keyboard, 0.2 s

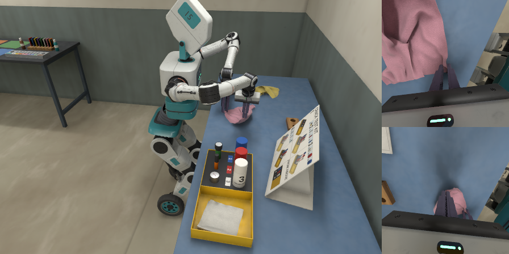R 299 795 1265, 4 97 24, -96 -2 26, 2. L 208 875 1454, 1 100 0, -97 1 -24, 13. Base. Camera 888, -1 57 82, 100 1 0

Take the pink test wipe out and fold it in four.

R> z2 L> x1
